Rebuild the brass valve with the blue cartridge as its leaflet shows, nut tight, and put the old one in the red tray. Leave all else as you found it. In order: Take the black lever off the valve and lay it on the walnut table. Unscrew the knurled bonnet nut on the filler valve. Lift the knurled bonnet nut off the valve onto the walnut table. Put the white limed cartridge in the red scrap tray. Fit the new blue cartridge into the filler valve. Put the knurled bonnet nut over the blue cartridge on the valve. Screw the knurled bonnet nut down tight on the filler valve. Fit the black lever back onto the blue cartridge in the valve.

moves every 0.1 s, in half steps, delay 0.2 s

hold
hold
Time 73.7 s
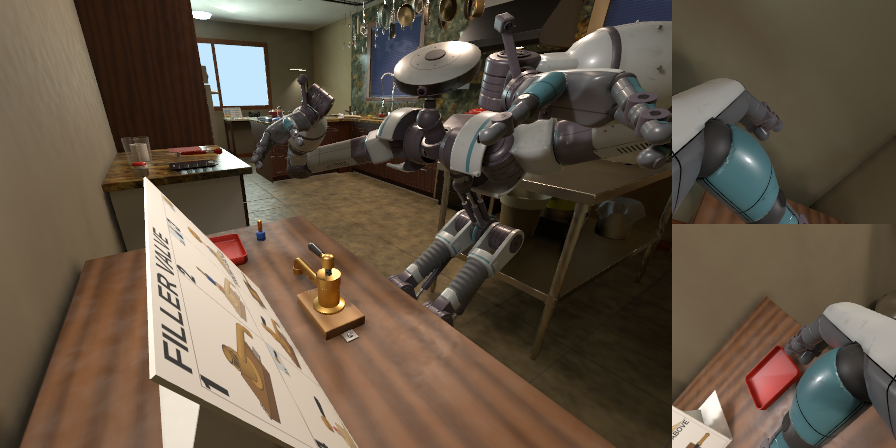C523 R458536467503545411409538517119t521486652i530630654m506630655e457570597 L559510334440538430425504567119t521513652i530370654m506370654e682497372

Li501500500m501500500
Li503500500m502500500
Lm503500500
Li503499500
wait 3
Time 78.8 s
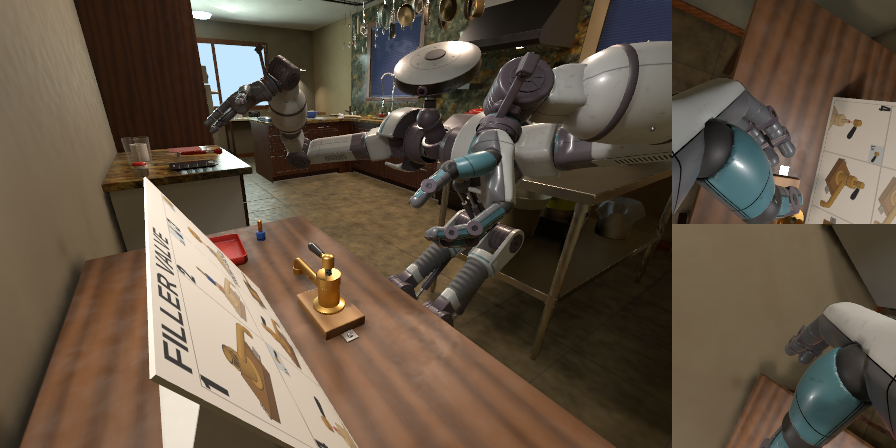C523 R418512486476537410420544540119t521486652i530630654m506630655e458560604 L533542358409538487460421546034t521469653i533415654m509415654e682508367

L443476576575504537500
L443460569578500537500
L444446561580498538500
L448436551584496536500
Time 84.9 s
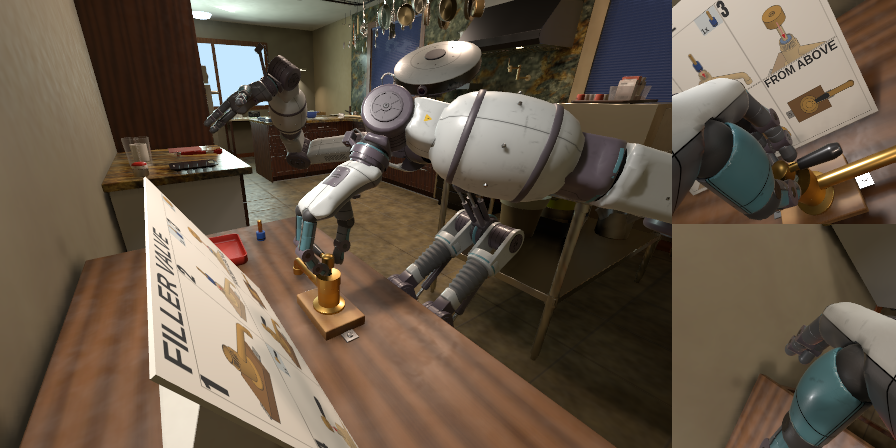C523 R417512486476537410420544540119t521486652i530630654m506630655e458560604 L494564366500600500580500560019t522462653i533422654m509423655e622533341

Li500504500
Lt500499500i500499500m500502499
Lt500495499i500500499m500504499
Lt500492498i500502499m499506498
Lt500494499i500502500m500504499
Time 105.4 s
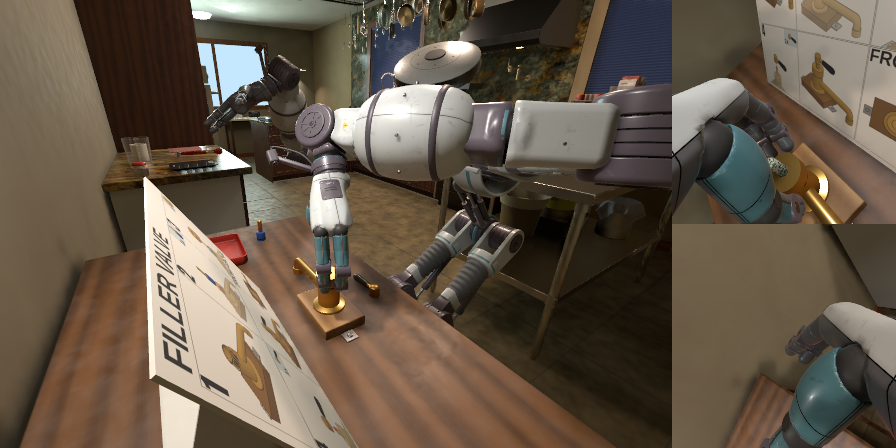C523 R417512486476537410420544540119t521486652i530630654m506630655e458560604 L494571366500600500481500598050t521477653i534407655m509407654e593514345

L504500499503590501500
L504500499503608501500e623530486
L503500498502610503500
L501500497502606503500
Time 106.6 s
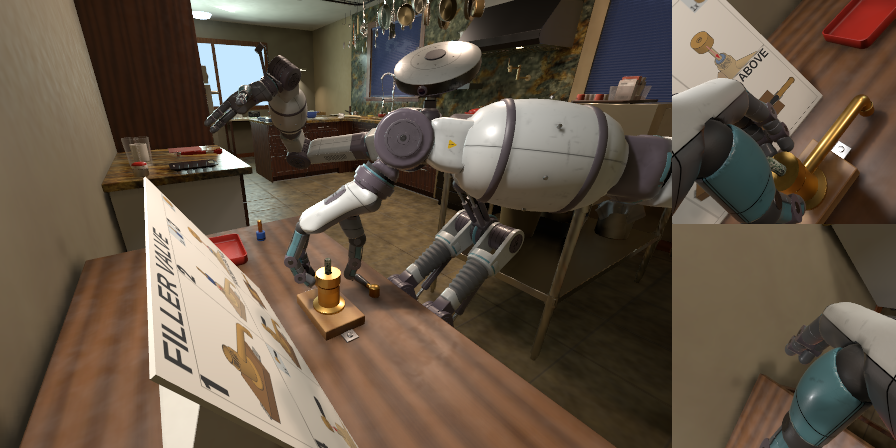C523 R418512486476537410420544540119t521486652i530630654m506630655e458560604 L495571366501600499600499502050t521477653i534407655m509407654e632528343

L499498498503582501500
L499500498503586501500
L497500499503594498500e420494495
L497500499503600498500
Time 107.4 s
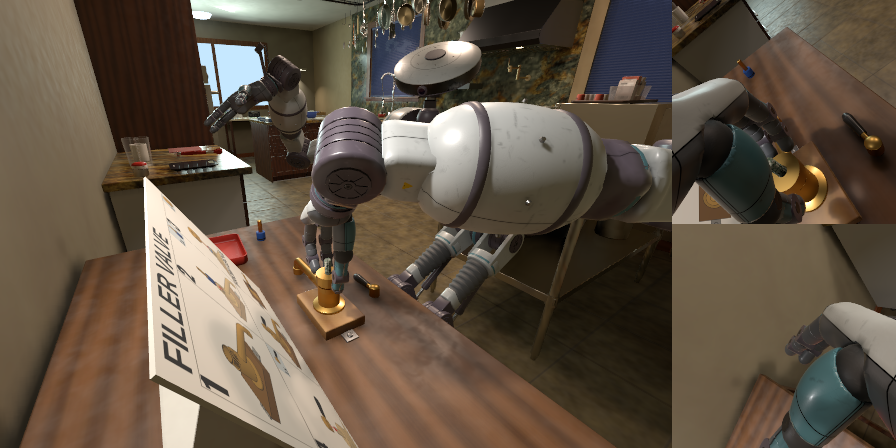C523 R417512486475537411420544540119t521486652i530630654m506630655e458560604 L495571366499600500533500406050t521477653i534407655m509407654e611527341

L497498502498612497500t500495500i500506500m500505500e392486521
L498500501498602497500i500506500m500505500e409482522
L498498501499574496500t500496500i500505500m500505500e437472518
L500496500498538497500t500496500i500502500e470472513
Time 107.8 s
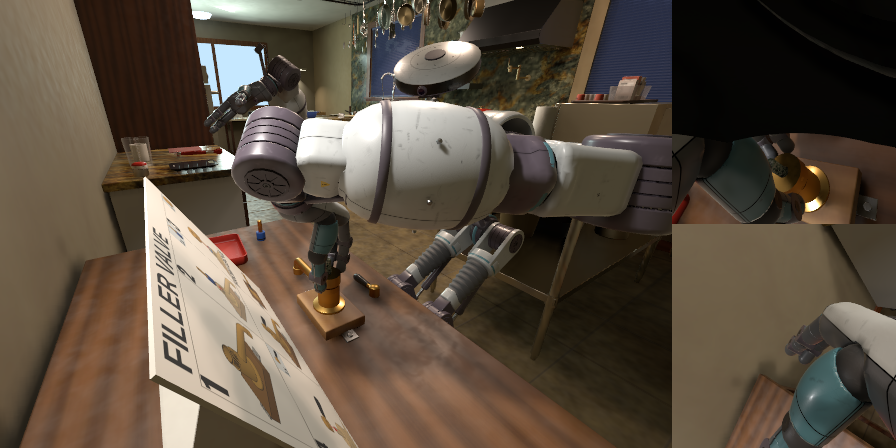C523 R417512486475537411420544540119t521486652i530630654m506630655e458560604 L494571366498600501457500410045t521475653i534410655m509409654e589526344

L500498500498500497500t500498499i499503499m500501499e494474506
L502500499499466498500t501486497i499509498m500506498e519486497
L501500497499428498500t502476494i498514496m499511496
L502500499498402501500t503475494
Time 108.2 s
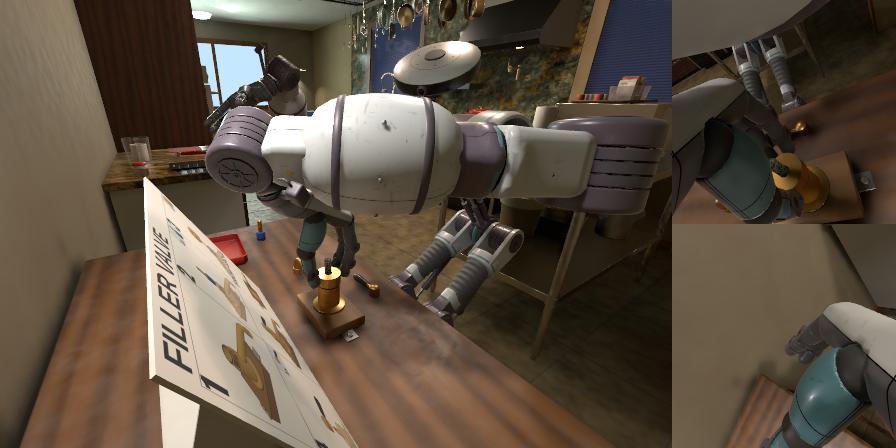C523 R417512487476537410420544540119t521486652i530630654m506630655e458560604 L494571366500600500431500428039t521472653i534413655m509413655e582521347

L502500499498390501500t503477495i498514497m500511497
L502500499501388502500t503479495i498513497m500510497e610516482
L502500499501388502500t503481496i498511498m500508498
L503500501501388502500t503484496i499510498m500507498e620510493
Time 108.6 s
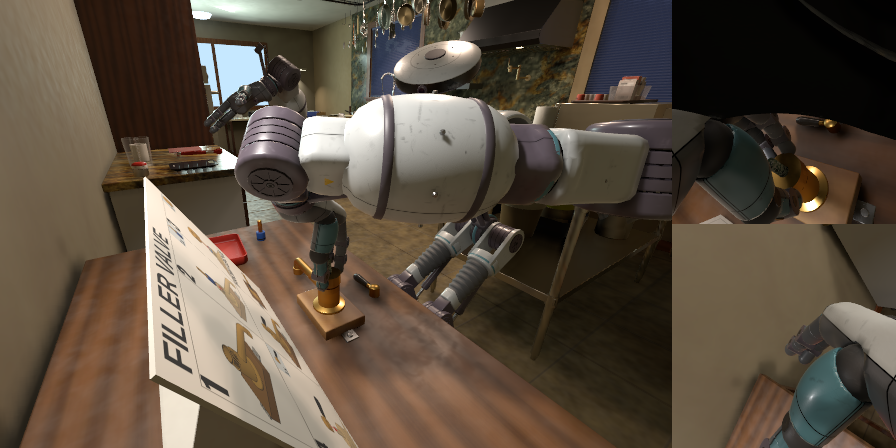C523 R418512486476537410420544540119t521486652i530630654m506630655e458560605 L494571366501600499484499401035t520470653i534415654m508415654e595523343

L503502501501392504500t503487497i499508498m500505498
L503502501501398504500t503489498i499507499m500504499e605508503
L503502501499406503500t503490499i499506499
L503502501499412503500
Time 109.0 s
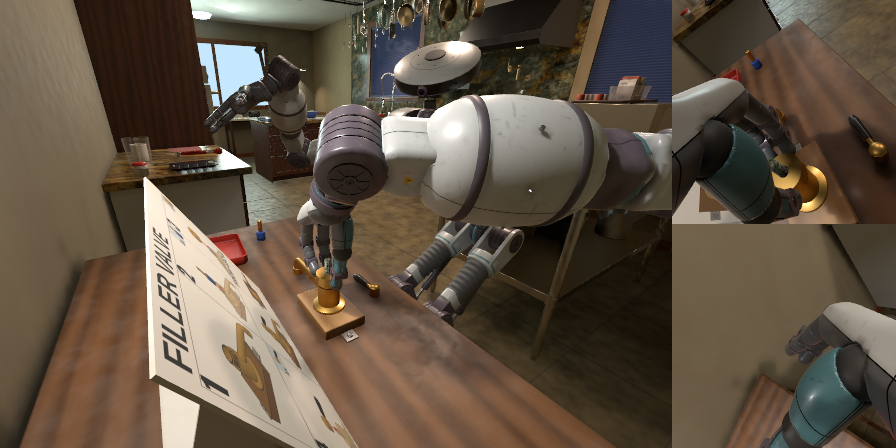C523 R417512486476537410420544540119t521486652i530630654m506630655e458560604 L494571366502600499558498418036t520471653i534415655m509415654e616524342

L503502501499418503500t503489498
L503502501499420503500t503490498m500504499
L501504502498422501500t503492499i499506499m500503500
L502502503498422501500t503493499i499505499e504514499
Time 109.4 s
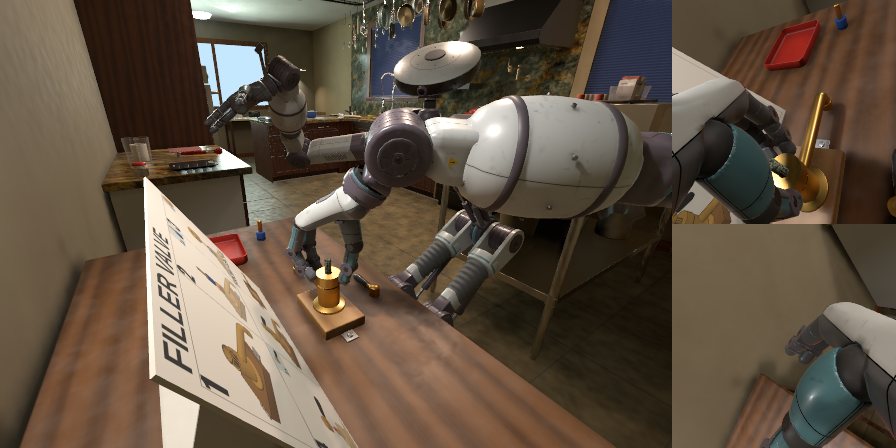C523 R417512487476537410420544540119t521486652i530630654m506630655e458560604 L495570366501600500595499467037t520471653i534415655m509414654e630525343

L501502502497420499500
L501504502497418499500t503494499m500503499
L499502503497412499500
L501502502497406499500t502495499i499505499e436472497
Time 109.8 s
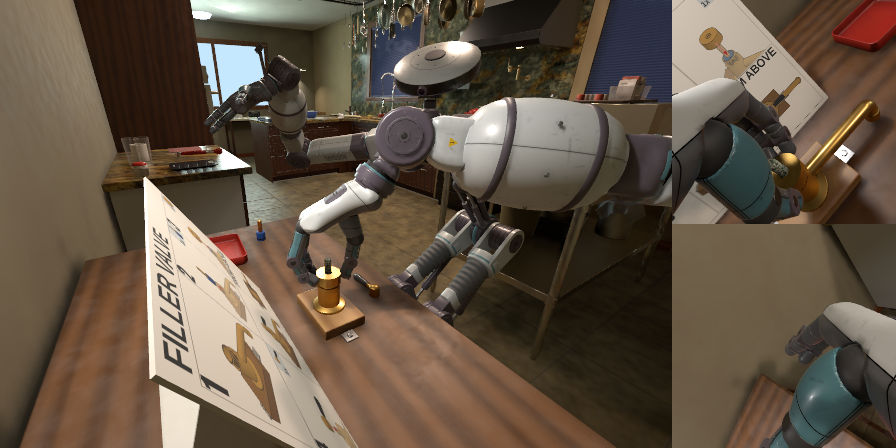C523 R418512486476537410420544540119t521486652i530630654m506630655e458560604 L495570366500600501598500522037t521471653i534414655m509413655e632527343

L499502503496400498500t502494499
L499502503496394498500t502492499i499506499m500504499e391458502
L499502503496390498500t501490498i498507498
L499500503496388498500m500505499e373460515
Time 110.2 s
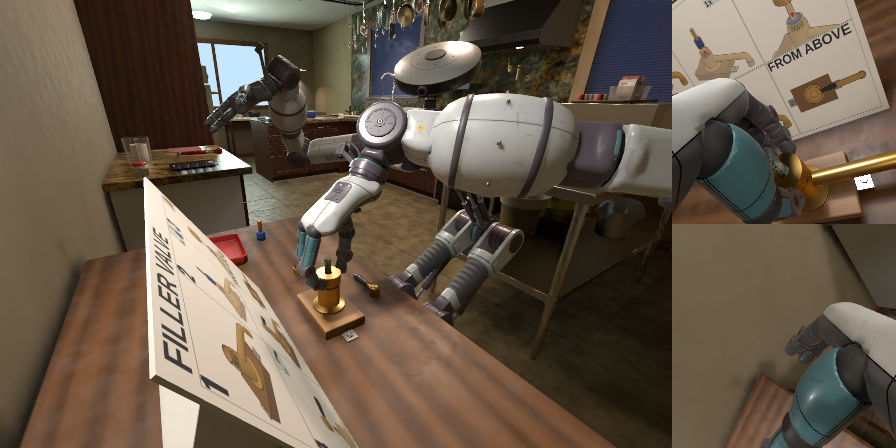C523 R418512486476537411420544540119t521486652i530630654m506630655e458560604 L495570366499600501565499576037t522471653i534414655m509414654e621523342

L498500501497404495500t501495499i499504499m500502499
L498498501497432495500t500501500i501500500m500499500
Li501499500
L501500502498504497500t501501500m500499500
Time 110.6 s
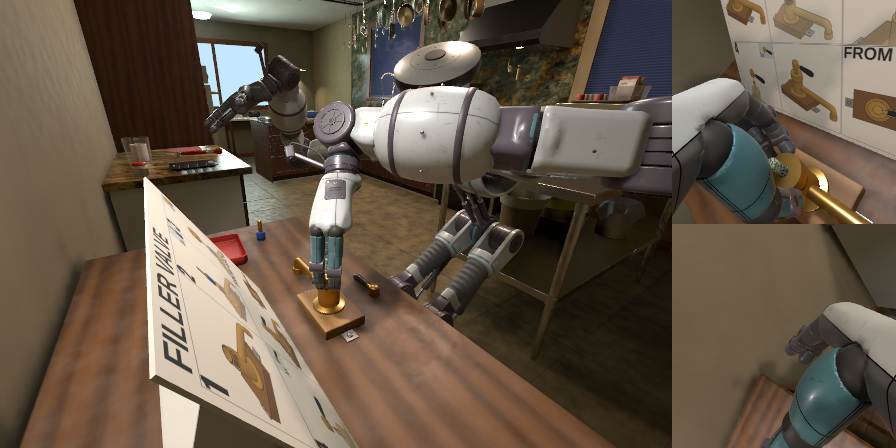C523 R417512486475537411420544540119t521486652i530630654m506630655e458560604 L494570366498600501497499600037t521471653i534414655m509414654e599516344

L501500502499542498500t501501500i500499500m500499500
L501502502502580499500t500501500i500499500e580514488
L502502499503602501500t500505500i499495500m500495500
L504500499501610502500i499493500m500494500e625530489
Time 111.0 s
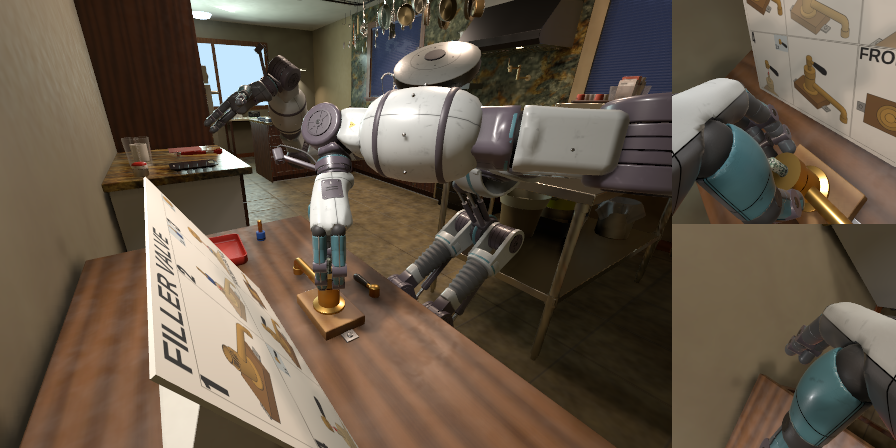C523 R417512486476537410420544540119t521486652i530630654m506630655e458560604 L494571366500600500495500600041t522473653i535412655m509412654e597516344

L504500499502610503500t500503500i499495500m500495500
L502500499502604503500m500499500
L501500497504598502500
L499500498505590504500i500501500e565524505
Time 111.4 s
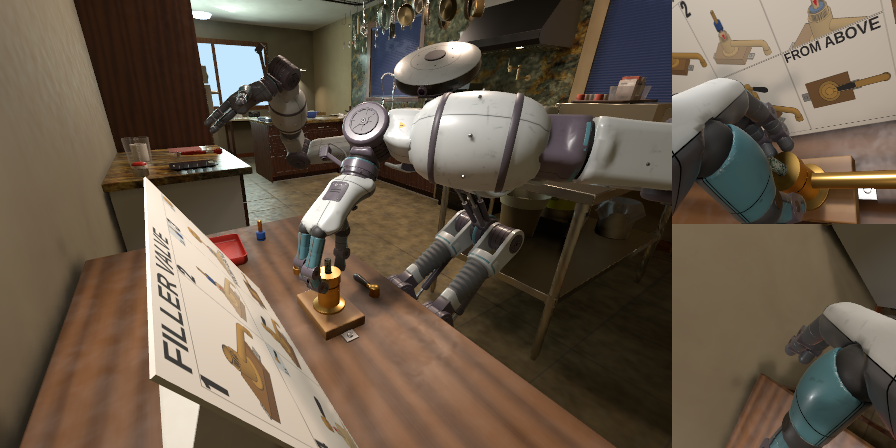C523 R418512486476537410420544540119t521486652i530630654m506630655e458560604 L495571366502600499563499577051t522477653i534406655m509406655e618521342

L499498498505586504500
L502498499505582504500
L501500497504580502500
L499500498504580502500
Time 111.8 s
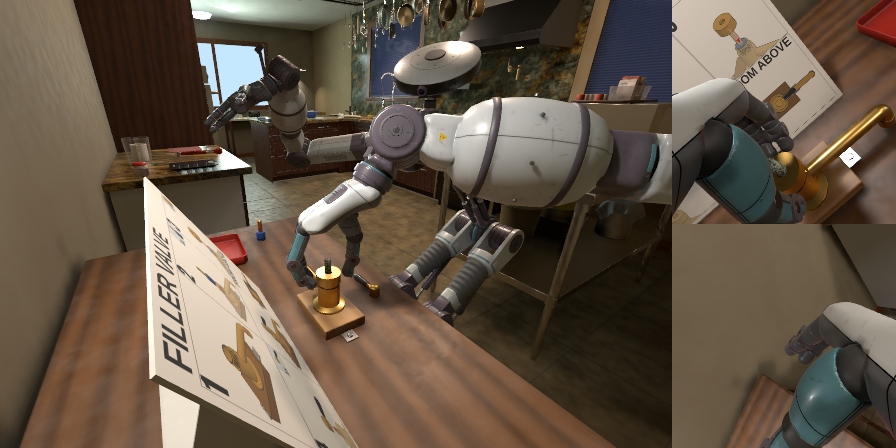C523 R418512486476537410420544540119t521486652i530630654m506630655e458560604 L495571366501600499597499523050t522477653i534407655m509406655e631527343

L497500499503582501500e474498498
L499500498503582501500
L499496498503584501500
L499500498504590499500
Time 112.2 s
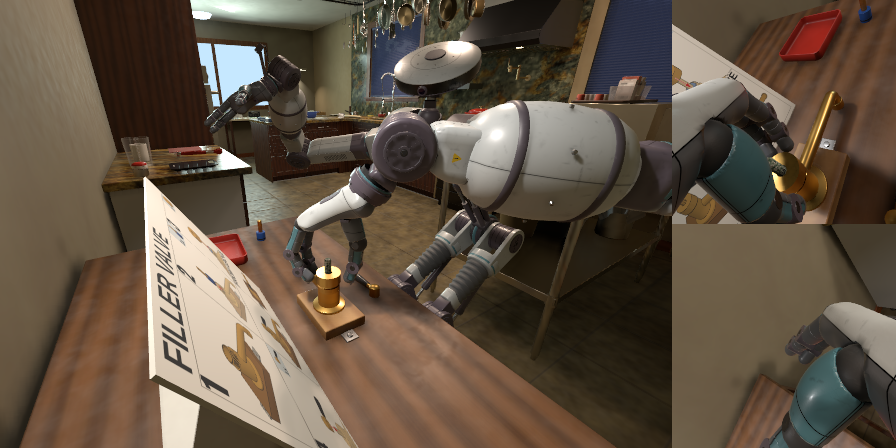C523 R418512486476537411420544540119t521486652i530630654m506630655e458560604 L495571366500600499595499467050t522477653i534407655m509407655e630529343

L497500499503596498500e412496494
L496500501502604499500
L496498501502608499500e382490504
L497498502501612497500
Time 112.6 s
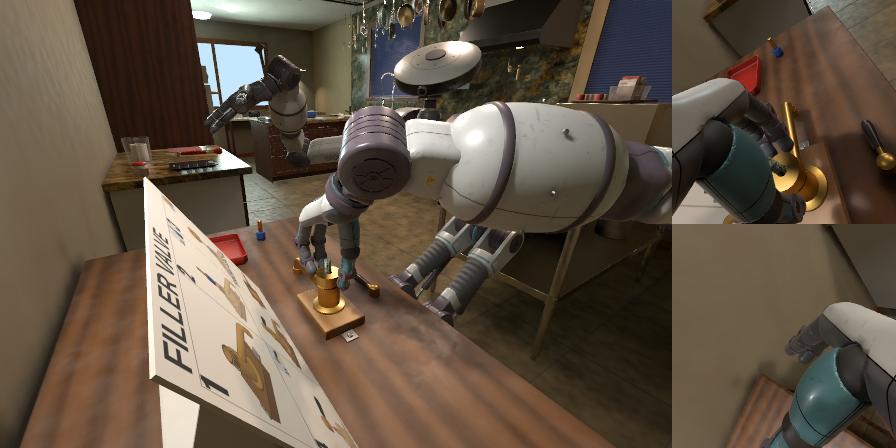C523 R418512486475537411420544540119t521486652i530630654m506630655e458560604 L495571366499600500558500418050t522477653i534407655m509407655e618529341

L497498502501612497500t500499500i500502500m500501500e380490515
L498500501499612496500t500496500i500505500m500505500
L497498499498610497500t500495500i500506500e397484522
L497498502498588497500i500506500m500505500e422478520
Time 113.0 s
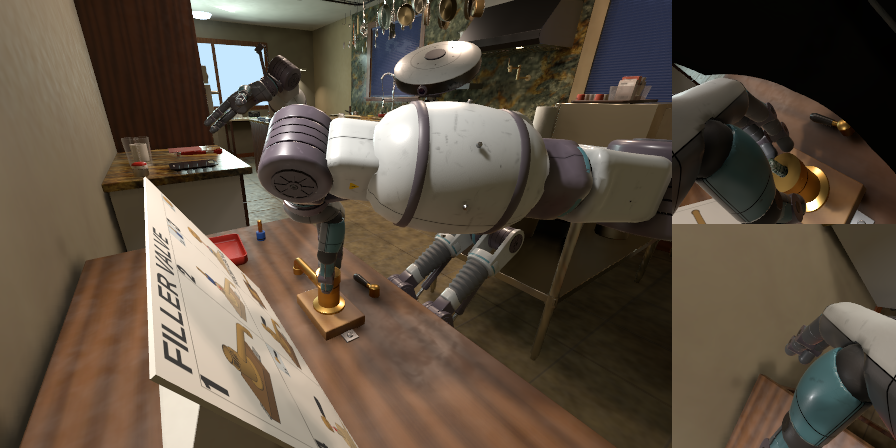C523 R417512486475537411420544540119t521486652i530630654m506630655e458560604 L494571366498600500485500401050t522477653i534407655m509407655e596528343

L498496504498558497500t500496500i500501500m500504500e455464515
L501500502498528497500t500497500e479468512
L502498499499512498500t500492499i499506499m500504499
Lt501481495i499512497m500508496
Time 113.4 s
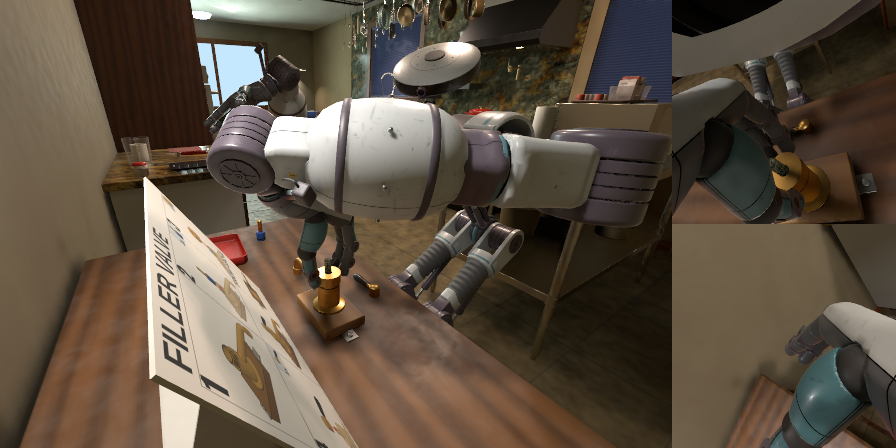C523 R417512487476537411420544540119t521486652i530630654m506630655e458560604 L494571366499600501431500428040t522473653i534412655m509412655e582524346

L499500498t502473492i498515496m500512495
L500500500499498498500t502478494i499512497m500509497
L500498500500488500500t502479495i498513497m500510497
L500498500500474500500t502480496i499512498
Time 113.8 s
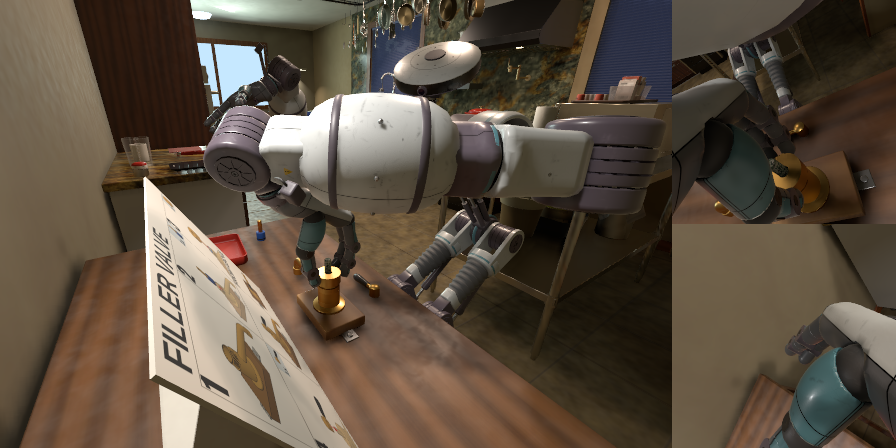C523 R417512486476537410420544540119t521486652i530630654m506630655e458560604 L494571366500600500427500432036t522470653i534414654m509414654e580521347

L502500499500444500500t502481496m499509498e537502490
L502500499500414500500t502483496i498510498m499508498
L502500499498394501500t502485497i498509498m500506499e595506480
L502500499499388503500t502489498i498507498m500505499
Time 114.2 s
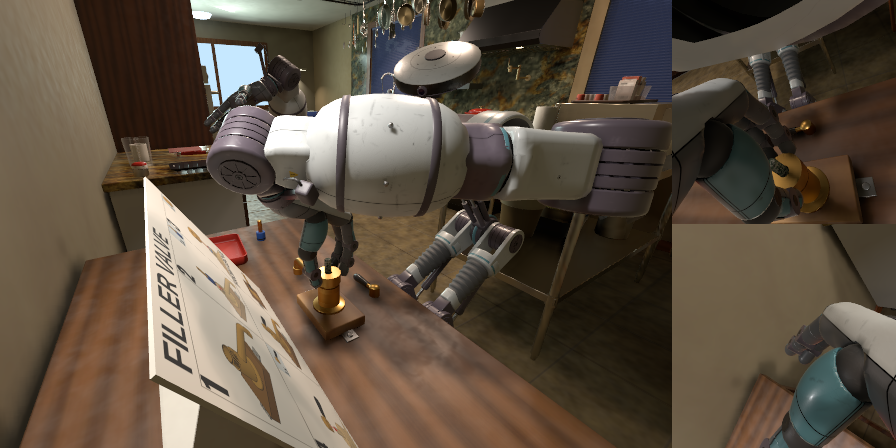C523 R417512486476537410420544540119t521486652i530630654m506630655e458560604 L494571366500600500442500419036t521471653i535414655m509414654e584522346

L502500499501388502500t502491498m500504499e617510485
L502502499502388503500t502492499i499506499
L503502501499392503500i499505499m500503499e615506496
L503502501499396503500t502490498i499506499m500504499
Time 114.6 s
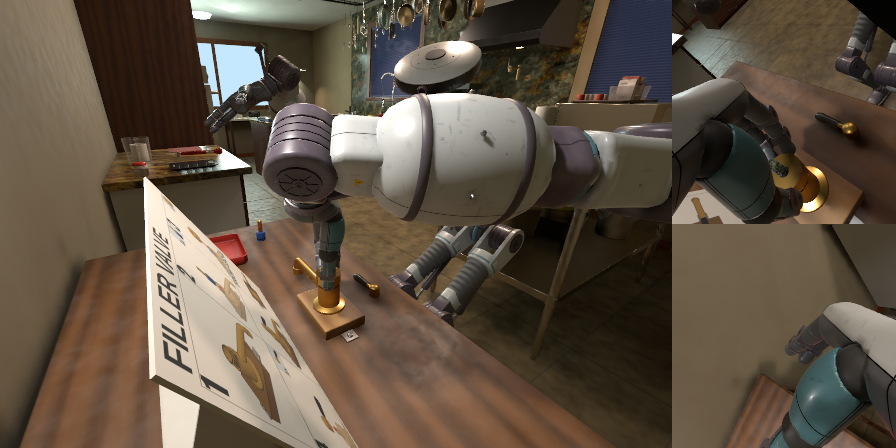C523 R418512486476537410420544540119t521486652i530630654m506630655e458560605 L494570366501600499514499401037t521471653i534414655m509414654e603523342

L503502501499402503500t502489498
L503502501501410504500e578508506
L503502501499416503500
L501504502499420503500
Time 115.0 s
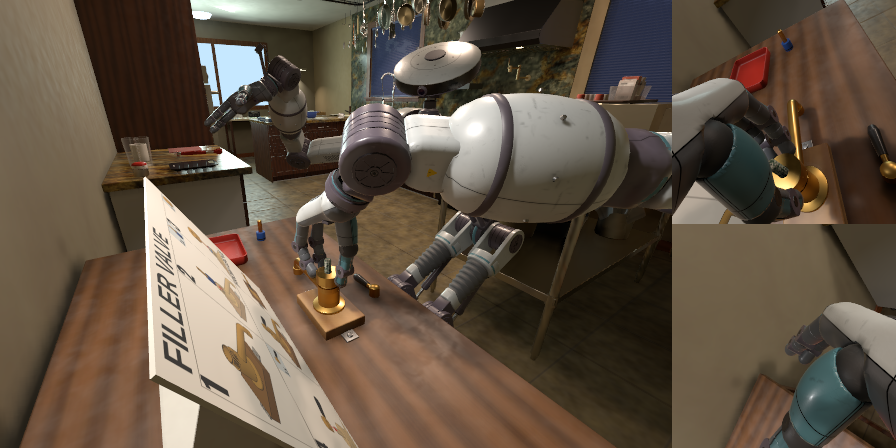C523 R418512487476537410420544540119t521486652i530630654m506630655e458560604 L495570366502600500576498436037t521471653i534414655m509414654e623525342

L501504502498422501500
L501504502498422501500e517510501
L501504502497420499500
L501504502497418499500
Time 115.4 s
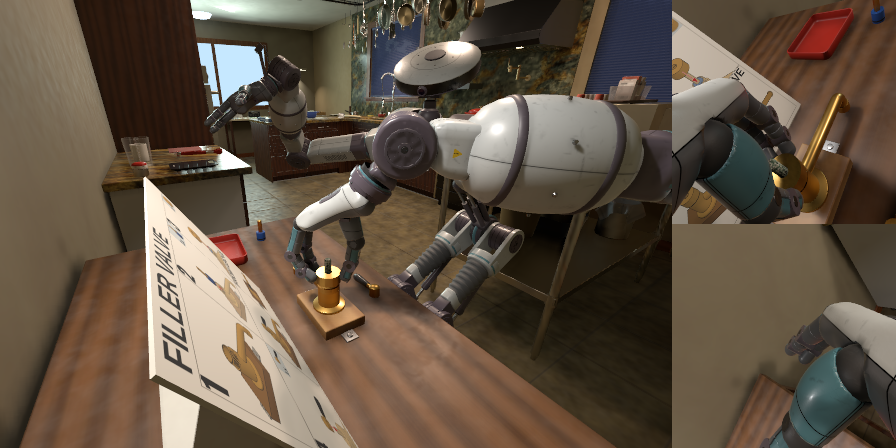C523 R418512486476537410420544540119t521486652i530630654m506630655e458560604 L495570366501600501599499487037t521471653i534414655m509414654e632525343

L501502502496416501500t503491498
L501502502497410499500
L499502503496404498500e426466496
L499502503496398498500t502490498
